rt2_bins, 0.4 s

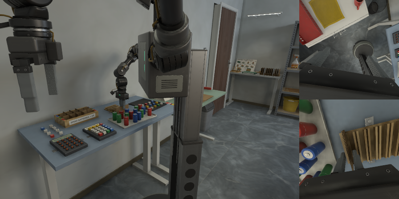R 225 -518 50, 0 0 -100, 63 -78 0, 22. L 415 480 434, 0 0 -100, 0 -100 0, 110. Base. Camera 258 890 545, -17 -94 -30, -98 18 1

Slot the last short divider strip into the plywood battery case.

0 128 128 128 128 128 128 236 128 128 128 128 128 128 0 128 128 128
